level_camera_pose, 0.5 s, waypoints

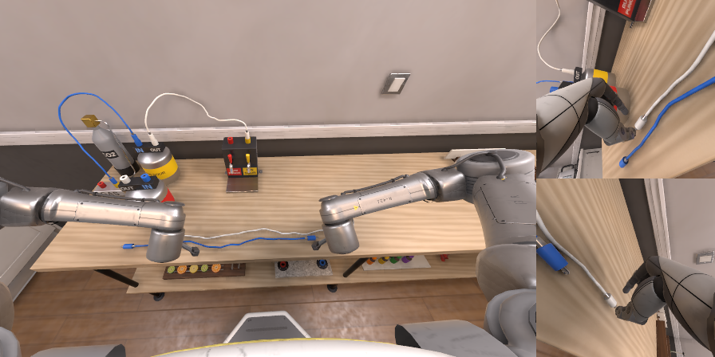R 286 612 327, 57 82 7, -4 -6 100, 17, tips 15 28 134, 16 74 135, 7 47 80, -11 44 71. L -364 612 300, -57 82 3, 4 6 -100, 16, tips 15 -28 134, 17 -74 136, 7 -47 80, -11 -43 71. Base. Camera 664, 0 73 68, 100 0 0
R572653332557582507496494600017t500500500i500500500m500500500r500500500 L409653325443582503504506400016t500500500i500500500m500500500r500500500 B500500500

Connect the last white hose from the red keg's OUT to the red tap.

R572655332556582506496495600017t500500499r500500499 L408655325443582503504506400010t501495499i500505499 B500499500
